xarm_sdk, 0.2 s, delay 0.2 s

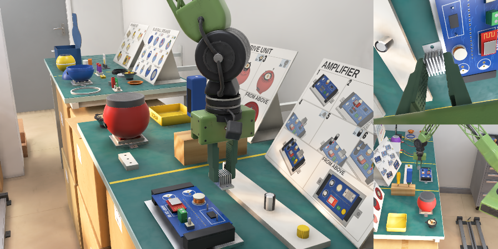R 882 -33 1001, 0 0 -100, -82 -58 0, 25. Base. Camera 967 -709 1333, -21 93 -31, 98 22 -1
arm.set_servo_cartesian([881.6, -32.8, 1001.2, -179.9, -0.1, -54.7])
arm.set_gripper_position(203)
base.move(0.0, 0.0, 0.0)

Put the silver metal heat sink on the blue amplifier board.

arm.set_servo_cartesian([871.2, -85.1, 992.2, -180.1, -0.1, -54.7])
arm.set_gripper_position(130)
base.move(-0.1, 0.1, 0.0)
